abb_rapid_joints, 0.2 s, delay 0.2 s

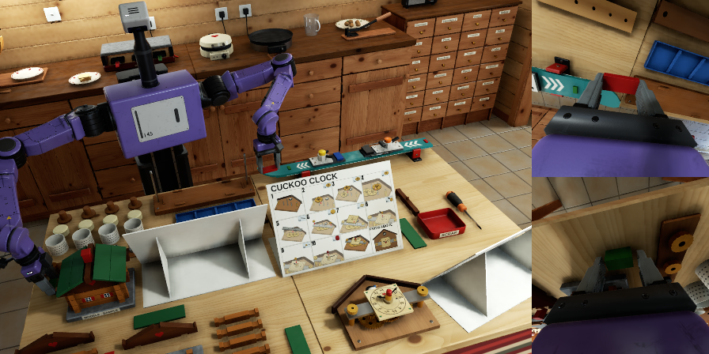R joints 97 76 61 78 88 79 74, 489 -504 28, 4 21 -98, -98 19 0, 57. L joints 151 76 25 128 -54 -94 -113, 392 318 145, 0 0 -100, -9 -100 0, 57. Torso joints 739. Base. Camera 1697 -230 1078, -76 31 -57, 42 91 -6
T_ROB_R: MoveAbsJ [97.1,75.6,60.5,77.9,87.7,78.6,74.4], vmax, fine, tool0;
T_ROB_R: g_MoveTo 57.4;
T_ROB_L: MoveAbsJ [150.9,75.6,25.3,127.8,-54.2,-94.4,-113.4], vmax, fine, tool0;
T_ROB_L: g_MoveTo 57.3;
Set_torso [738.9];
Set_base [0.0,0.0,0.0];

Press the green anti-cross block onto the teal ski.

T_ROB_R: MoveAbsJ [97.1,75.5,60.5,77.8,87.7,78.6,74.3], vmax, fine, tool0;
T_ROB_R: g_MoveTo 32.7;
T_ROB_L: g_MoveTo 47.3;
